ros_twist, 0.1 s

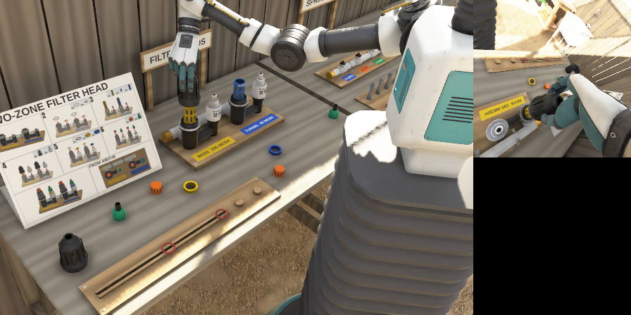R 563 -315 253, 0 0 -100, 4 100 0, 46, tips 15 16 125, 24 77 126, 6 78 125, -10 42 56, -22 42 51. Base. Camera 347 858 987, 4 -76 -65, -99 -11 6

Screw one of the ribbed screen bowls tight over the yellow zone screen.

twist: {linear: {x: -0.005, y: -0.006, z: -0.073}, angular: {x: 0.00, y: 0.00, z: 0.00}}
gripper: {position: 0.032}
thumb: {thumb_x: 0.000, thumb_y: 0.000, thumb_z: 0.000}
index: {index_x: 0.000, index_y: 0.000, index_z: 0.000}
middle: {middle_x: 0.000, middle_y: 0.000, middle_z: 0.000}
ring: {ring_x: 0.000, ring_y: 0.000, ring_z: 0.000}
little: {little_x: 0.000, little_y: 0.000, little_z: 0.000}
cmd_vel: {linear: {x: 0.000, y: 0.000}, angular: {z: 0.00}}
